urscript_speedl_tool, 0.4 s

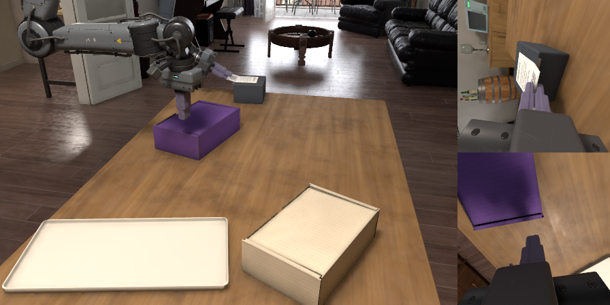R -121 408 1006, 0 100 0, 87 -1 -50, 0. L -6 464 1529, 87 47 -15, -46 88 8, 5. Base. Camera 552, 0 46 89, 100 1 0

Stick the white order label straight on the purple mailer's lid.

speedl(in_tool([0.000, 0.000, 0.000, 0.00, 0.00, 0.00]), a=5) # right
rq_move(255) # right
speedl(in_tool([0.001, -0.010, -0.001, 0.00, 0.00, 0.00]), a=5) # left
rq_move(255) # left
set_base([0.000, 0.000, 0.000])
